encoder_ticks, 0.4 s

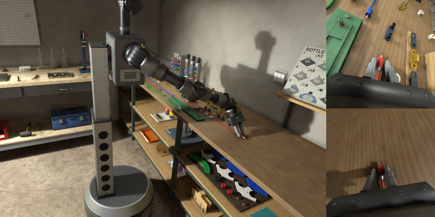R joints 57 15 -48 29 -20 -74 124, 709 -433 878, 16 -63 -76, -99 -12 -10, 25. L joints 51 -8 -53 34 3 -101 136, 636 162 879, 5 66 -75, 97 15 20, 25. Torso joints 852. Base. Camera -221 -1388 1572, 34 85 -41, 94 -34 7
2693,2216,1504,2378,1820,1206,3460,25,2633,1952,1439,2439,2085,903,3592,25,852,0,0,2048

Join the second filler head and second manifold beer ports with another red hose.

2693,2216,1504,2379,1820,1205,3460,0,2632,1953,1438,2440,2087,905,3593,0,852,0,0,2048
